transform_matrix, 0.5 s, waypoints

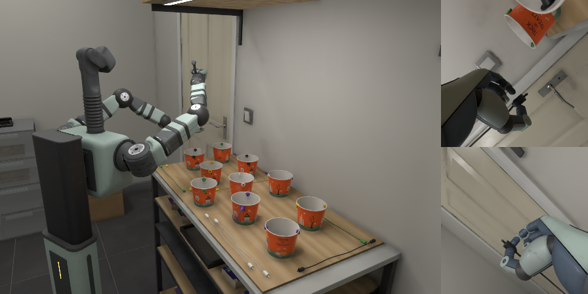R 714 16 514, 34 93 17, 94 -34 -1, 2, tips 15 28 90, 16 46 92, 5 38 53, -8 36 47. L 718 9 196, 88 46 -13, -46 89 1, 14, tips 14 -21 91, 14 -58 92, 5 -37 62, -9 -34 55. Base. Camera -705 -1022 677, 81 49 -32, 53 -85 2
right matrix: -0.051 0.939 0.340 0.714 -0.163 -0.343 0.925 0.016 0.985 -0.008 0.170 0.514; gripper: 0.002; thumb: 0.015 0.028 0.090; index: 0.016 0.046 0.092; middle: 0.005 0.038 0.053; ring: -0.008 0.036 0.047
left matrix: -0.117 -0.463 0.879 0.718 -0.049 0.886 0.461 0.009 -0.992 0.011 -0.126 0.196; gripper: 0.014; thumb: 0.014 -0.021 0.091; index: 0.014 -0.058 0.092; middle: 0.005 -0.037 0.062; ring: -0.009 -0.034 0.055
base: 0.000 0.000 0.000

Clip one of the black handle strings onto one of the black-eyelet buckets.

right matrix: -0.051 0.939 0.340 0.713 -0.163 -0.344 0.925 0.015 0.985 -0.008 0.171 0.515; gripper: 0.000; thumb: 0.016 0.038 0.085; index: 0.018 0.035 0.084
left matrix: -0.118 -0.463 0.879 0.717 -0.049 0.886 0.460 0.009 -0.992 0.011 -0.127 0.196; gripper: 0.013; index: 0.014 -0.058 0.091; ring: -0.009 -0.034 0.056
